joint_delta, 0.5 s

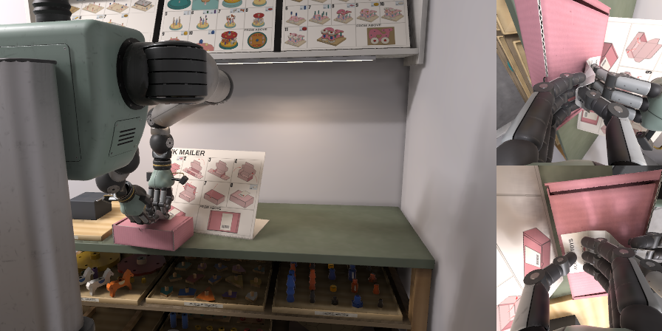R joints 87 -2 -112 68 -69 9 -13, 535 39 84, -6 2 -100, -99 10 6, 6, tips 0 -13 144, 23 12 147, 0 11 146, -23 12 147. L joints 95 -13 -142 121 -78 -57 54, 457 48 98, 73 -6 -68, 68 -5 73, 0, tips 0 6 144, 23 0 145, 0 -7 147, -23 -1 145. Torso joints 858. Base. Camera -631 -543 508, 95 23 -21, 24 -97 -2

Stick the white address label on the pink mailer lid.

R491489500457485560464503t500498501i500500500m500500500r500500500 L501500501501500500500500t500496498i500500500m500512494r500501500 B500500500
